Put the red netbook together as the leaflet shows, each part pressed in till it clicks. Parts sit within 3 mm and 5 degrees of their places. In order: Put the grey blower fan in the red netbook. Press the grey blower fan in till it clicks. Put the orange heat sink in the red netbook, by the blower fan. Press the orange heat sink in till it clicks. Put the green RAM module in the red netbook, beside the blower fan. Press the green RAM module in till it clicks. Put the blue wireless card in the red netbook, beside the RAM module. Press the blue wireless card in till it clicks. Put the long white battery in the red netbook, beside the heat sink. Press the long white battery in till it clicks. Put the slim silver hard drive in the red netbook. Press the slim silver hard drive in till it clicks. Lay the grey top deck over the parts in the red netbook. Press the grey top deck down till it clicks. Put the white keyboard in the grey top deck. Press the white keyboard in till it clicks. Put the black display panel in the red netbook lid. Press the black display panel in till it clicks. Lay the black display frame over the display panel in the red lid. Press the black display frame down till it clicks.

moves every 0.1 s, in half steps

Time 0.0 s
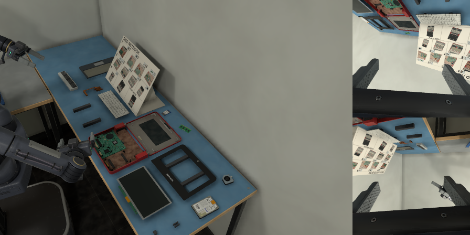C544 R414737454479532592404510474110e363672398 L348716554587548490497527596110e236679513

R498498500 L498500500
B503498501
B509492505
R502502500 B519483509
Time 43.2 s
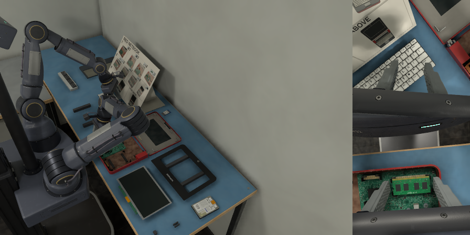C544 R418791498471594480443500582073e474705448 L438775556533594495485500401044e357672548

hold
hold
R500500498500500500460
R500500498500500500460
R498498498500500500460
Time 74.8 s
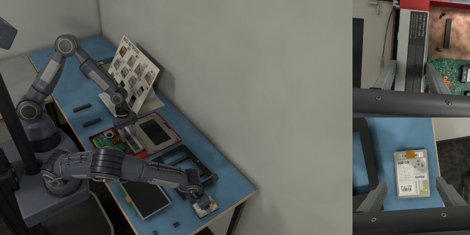C544 R545785411530593518552500414084e460692387 L459787500519594472418500443051e392681539

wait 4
L498498502
hold
hold
L496496502
hold
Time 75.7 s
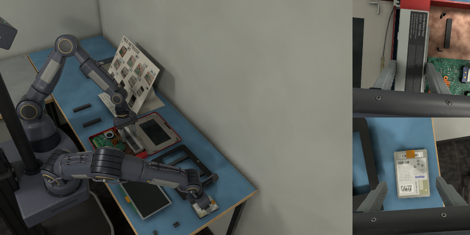C544 R545785411530593518552500414084e460692387 L459788500519594472418500443051e392681539

hold
L498498498
L498502498
L498512498
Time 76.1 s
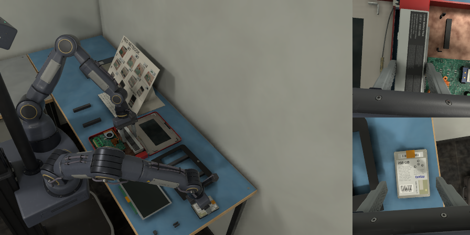C544 R545785411530593518552500414084e460692387 L459788500519594472418500443051e392681539

L498520500
L496520500
L496516502
L498510500
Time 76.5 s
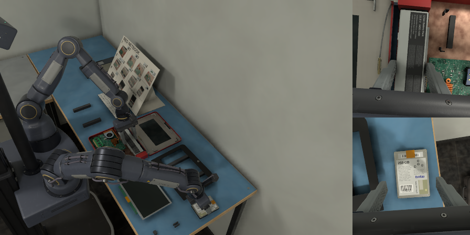C544 R545785411530593518552500414084e460692387 L459792500519594473418500443051e395683538

L498506500498500498510
L498506500498500498507
hold
hold
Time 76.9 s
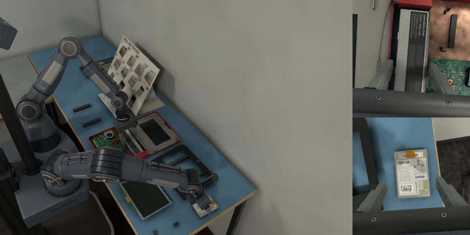C544 R545786411530593518552500414084e460692387 L459793500519594472418500443060e396684539

L496496500500500500500
L496486500
L498478500
L498476502
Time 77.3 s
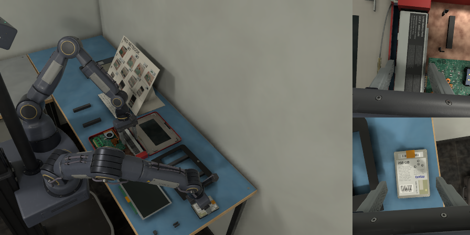C544 R545785411530593518552500414084e460692387 L459791500519594472418500443058e394683538

L498478502
L500488500
hold
L498498500
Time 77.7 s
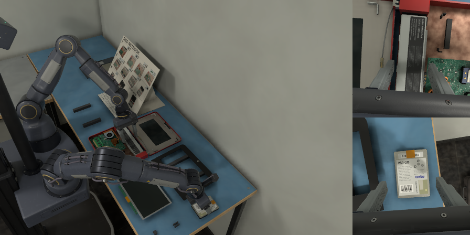C544 R545785411530593518552500414084e460692387 L459788500519594472418500443058e393681538

L496498502500500500460
L496498502500500500460
L498498502500500500460
hold
L498500500
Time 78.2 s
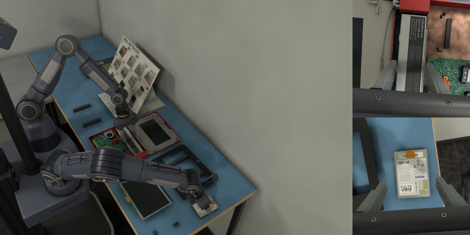C544 R545785411530593518552500414084e460692387 L459788500519594472418500443042e393681538

L498500500500500500474
hold
hold
hold
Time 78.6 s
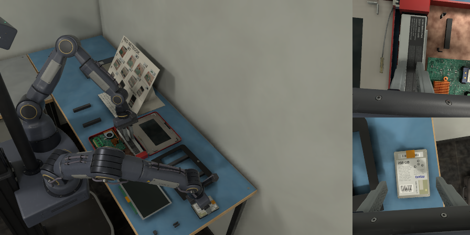C544 R545785411530593518552500414084e460692387 L459788500518594472418499443016e393681538

L496508500
L496516500
L498520500
L500526500
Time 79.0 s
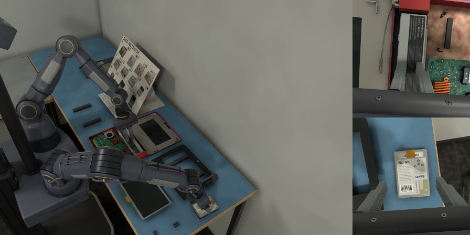C544 R545785411531593519552500414084e460692387 L459789500519594472418500443016e394682538

L500532498
L500538498
L500540498
hold
hold
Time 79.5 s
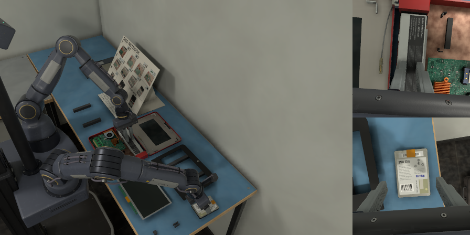C544 R545785411531593519552500414084e461692387 L459789500519594472418500443016e394682538

L496524502
L494508506
L491494509502500500500
L489482511504500500540
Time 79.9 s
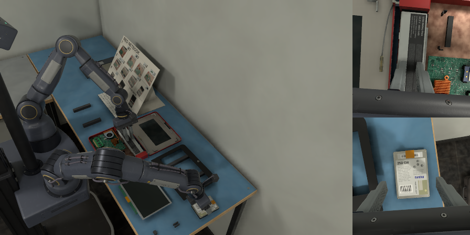C544 R546786411530594518551500414084e461692387 L459788501518595473418500443016e393682539

L492480505502500500540
L494488502500500500540
L496498500500500500540
L498500500500500500540
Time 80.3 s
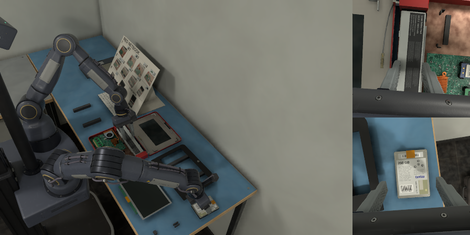C544 R545785411530593518552500414084e460692387 L458786502518595474418500443043e391680538

L498500500500500500530
hold
hold
hold
hold
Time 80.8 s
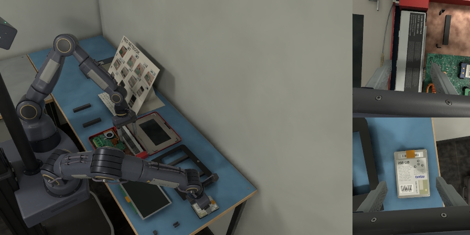C544 R545785411530593518552500414084e460692387 L458786502518595474418500443066e391680538

L500510498
L504522494
L504526494502500498500
L502520494
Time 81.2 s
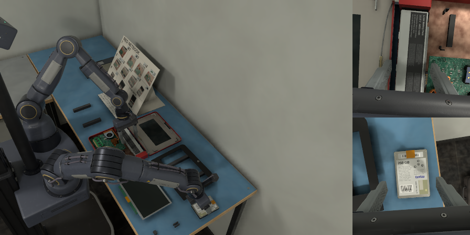C544 R545785411530593518552500414084e460692387 L459791500519595475418501443066e394682538

L498510496
L498502500
hold
L498500502500500500475
hold
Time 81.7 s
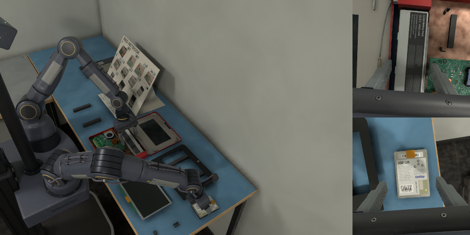C544 R545785411530593518552500414084e460692387 L459792500519595475418501443066e395682537

hold
hold
hold
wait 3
L498492500496500498500
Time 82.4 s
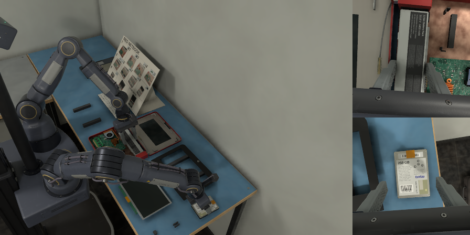C544 R545785411530593518552500414084e460692387 L459792500518595475418501443051e395683537

L498484500492500497500
L500482498490500495500
L502484494490500495500
L500488496
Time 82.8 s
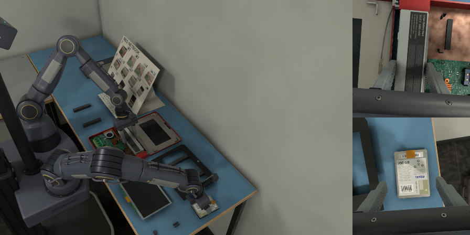C544 R545785411530593518552500414084e460692387 L460789500521593469418499443051e393683541

hold
hold
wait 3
L496498498
hold
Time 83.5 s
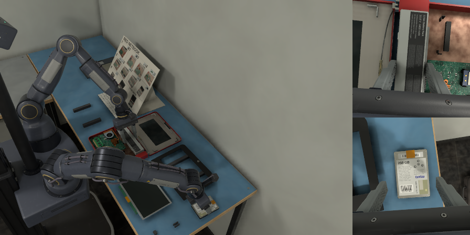C544 R545785411530593518552500414084e460692387 L460789499521592468418499443051e393683541

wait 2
L498498502
L498500504
L498506504502500500500
L498514502
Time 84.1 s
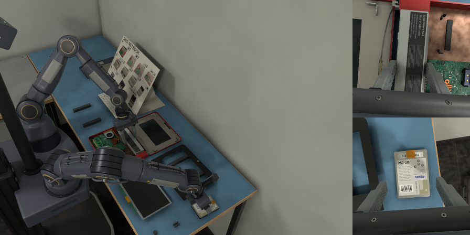C544 R545785411530593518552500414084e460692387 L460790500521593469418499443051e393683541

L498516500
L498512500
L498506500
L498504500500500500510
L498504500500500500507
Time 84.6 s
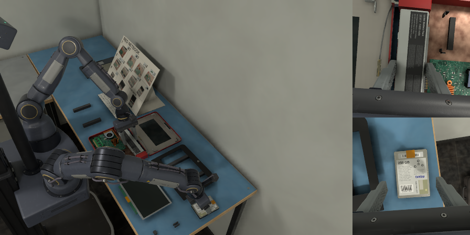C544 R545785411530593518552500414084e460692387 L460792500521593469418499443051e395684541

hold
hold
hold
hold
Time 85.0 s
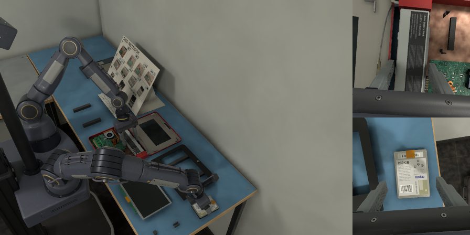C544 R545785411530593518552500414084e460692387 L460793500521593469418499443058e395685541

L496496500
L496488500
L498478500
L498476500
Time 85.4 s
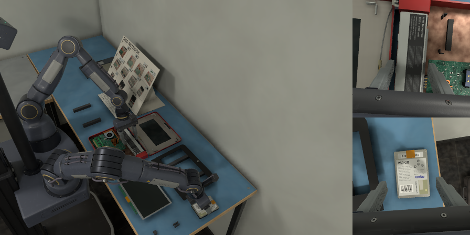C544 R545785411530593518552500414084e460692387 L460790499521593469418499443058e394684541

L498480502
L498488502
hold
L498498500
L498498500500500498460
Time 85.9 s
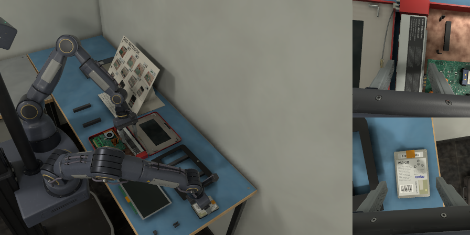C544 R545785411530593518552500414084e460692387 L460788499521593469418499443058e392682541

L498498500500500498460
L498500502500500500460
hold
hold
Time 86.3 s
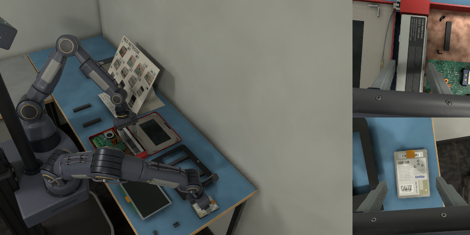C544 R545785411530593518552500414084e460692387 L460788500521593469418500443046e393683541

L496498500500500500470
hold
hold
L498500500
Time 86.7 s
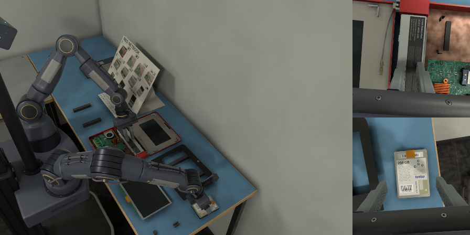C544 R545785411530593518552500414084e460692387 L460788499521593469418500443016e392682541

L498508500
L498516500
L498520500
L500520500
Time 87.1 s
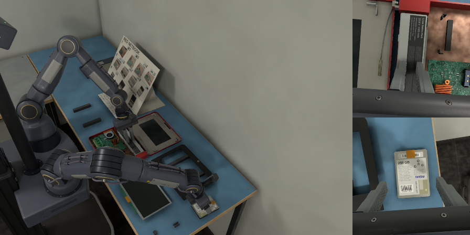C544 R545785411530593518552500414084e460692387 L460790499521593469418500443016e394684541

L500522498
L500526498
L500528498
hold
hold
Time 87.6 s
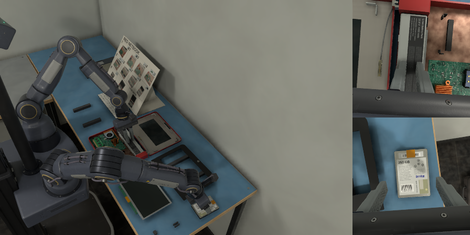C544 R545785411531593518552500414084e461692387 L460791499521593469418500443016e394684541

R506510504500502500500 L498512500
R512522507 L498498502
R515532509 L498484502
R513534509 L498472502
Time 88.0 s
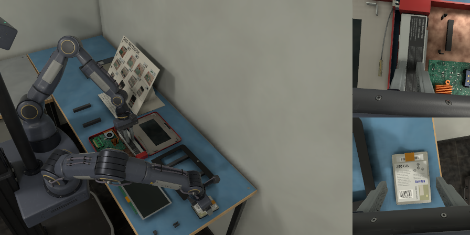C544 R548790413530594518551500414084e464695388 L460790500521593469418499443016e393683541

R510528507 L496478500
R506520504
R502508502
hold
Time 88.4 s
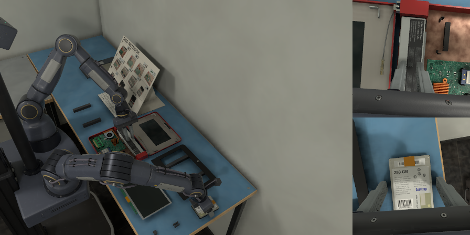C544 R550795414530593518551500414084e467699388 L460787499521593469418500443016e392682541

hold
R498498500500500498475
hold
R498498500500500500500
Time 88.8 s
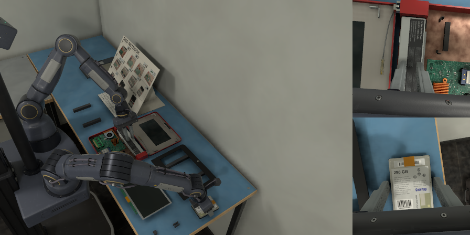C544 R550795413531593518551500414070e467698388 L460787499521593469418500443016e392682541

hold
R496498502
hold
hold
hold
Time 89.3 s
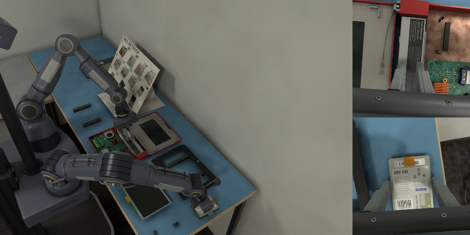C544 R550795414531593518551500414069e466698388 L460787499521593469418500443016e392682541

R498478500 L496482504500498500500
R496460502 L493468510500496500540
R494452504 L486466523500494498540
R485456507 L477474538500490498540
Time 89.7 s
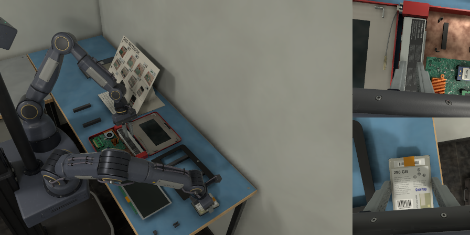C544 R549789414531593518551500414069e464695389 L459782502522593470419500441016e387679541

R469458518 L467478562500484498540
R450460528 L458478583502478498540
R429464539500498500500 L451482595504476498540
R414470548 L448486600506476498540
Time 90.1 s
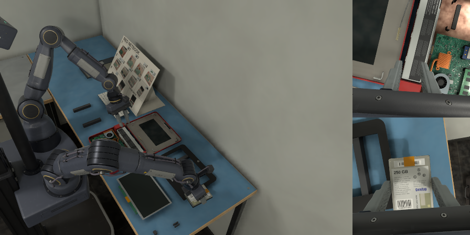C544 R539781420531593518551500414069e456685391 L450777519528593475429502429038e373674545

R410476553500498500500 L448490598508474499531
R408482555 L448490602512472499500
R408486553500498500500 L448492602512472499500
R408490551 L446494602512472499500
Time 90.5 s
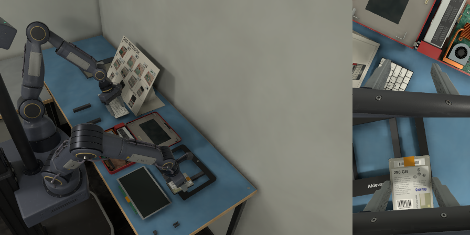C544 R519777431531593518552499415069e444674395 L439776541533594488445509417069e360670544

R406492555502498502500 L446496604514472501500
R406492555502496502500 L446496602514472503500
R408496553 L448496602512470503500
R408498553500498500500 L446496602512470501500
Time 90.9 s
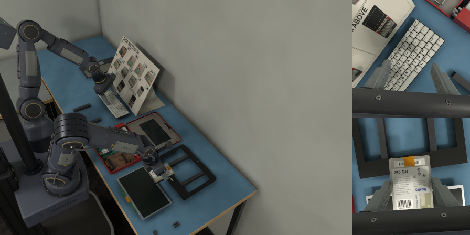C544 R499776443530593520554500416069e434668398 L428775564532595504465516408069e352668543

R406500553500498500500 L446498600510472503500
R406502553 L446498600506472502500
R408506553500498500500 L448498598502472500500
R410508551 L448500596500472498500
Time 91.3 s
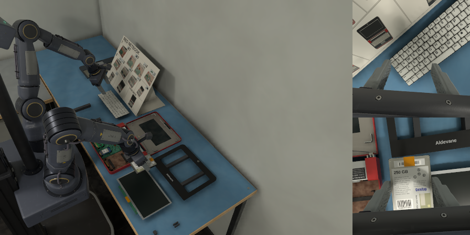C544 R478776455531593520555500417069e428666400 L416775586529594515485520403069e349669544

R408512551 L446500598498472498500
R410514551502498502500 L448500596496474496500
R410520551e542506531 L448502598494474494500
R418526548e555510546 L451502595493476491500
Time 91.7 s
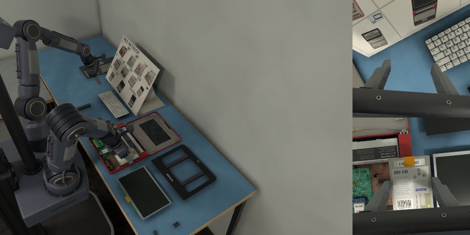C544 R459780466530593520556500417069e432666404 L405775608529594518506517402069e347672550

R437530535502500500500 L451502595493476489500
R458530523 L450502596493476487500
R477528510 L452502597493476487500
R490526505 L452504597493476487500
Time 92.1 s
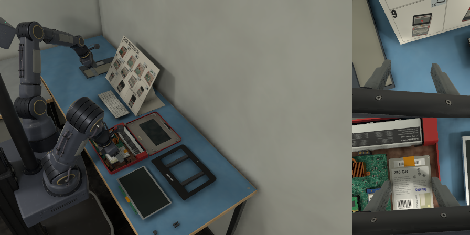C544 R449786472530593521557500418069e442669415 L394776630534592517525509404069e345680560

R496516500 L455506595493476487500
L455508595495478488500
L454508597497478490500
L454510597499478490500
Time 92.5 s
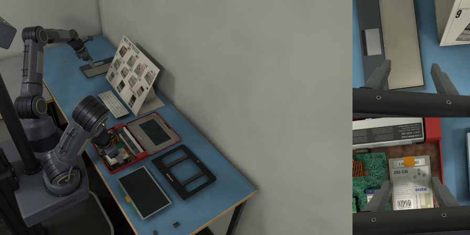C544 R448789473530593521556500417069e444670418 L384778651539590519542501409069e344692571

L459516595501476492500
L465520588502478496500
L481522565502484498500
L495522538502490498500
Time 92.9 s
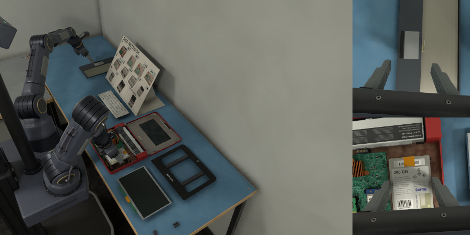C544 R448789473530593521556500417069e444670418 L377783670539589525555499417069e345708581

L501512516
hold
hold
hold
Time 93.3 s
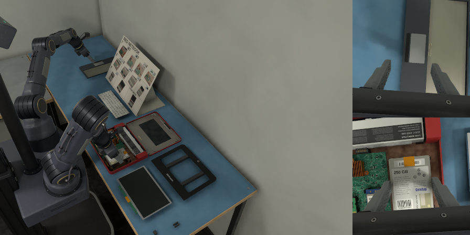C544 R448789473530593521556500417069e444670418 L377785672539588526557499418069e345710582

hold
hold
R500500496 L502496496
R502500494 L502494496
hold
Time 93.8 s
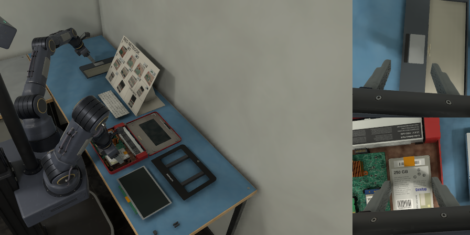C544 R449789472530593521557500417069e444670417 L377785672539588526557499418069e345710582

hold
hold
R498504498
R498508496
R500512496
